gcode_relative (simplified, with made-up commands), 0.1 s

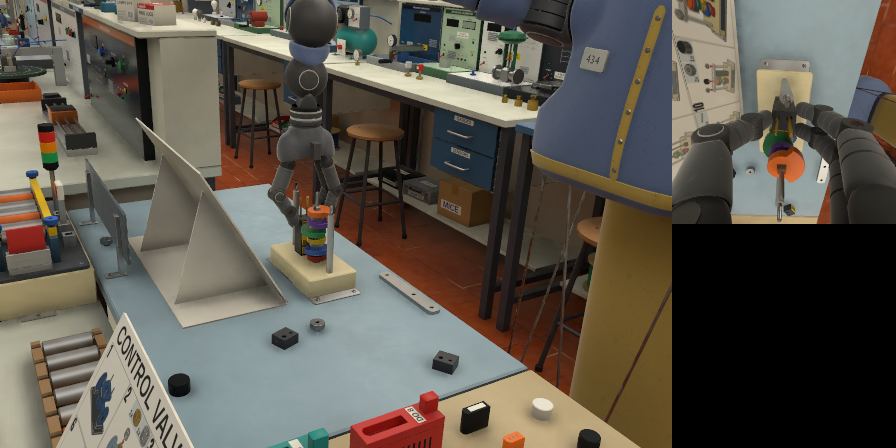R 666 -251 119, -1 0 -100, -100 2 1, 27, tips 0 -25 176, 15 24 178, -15 24 177. Base. Camera 1208 801 567, -47 -80 -37, -87 49 3

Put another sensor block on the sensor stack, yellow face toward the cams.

G91 G1 X0.0 Y0.0 Z0.0 A0.0 B0.0 C0.0 S32.5
M100 (thumb) 0.0 -2.3 0.4
M100 (index) 0.0 2.3 0.2
M100 (middle) 0.0 2.4 0.1
